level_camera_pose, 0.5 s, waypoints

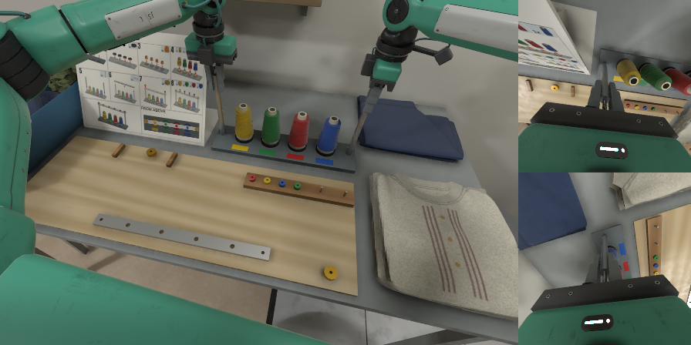R 273 352 511, -1 100 0, -33 0 -95, 14. L -109 353 594, 0 100 0, 98 0 -22, 14. Base. Head 15 50. Camera 538, 1 77 64, 100 -1 0
R568588378499600500467500405014 L473588399500600500598500478014 B500500500 E500500

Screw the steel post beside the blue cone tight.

R568588378498600500464499407029 L473588398500600500597500477000 E499500
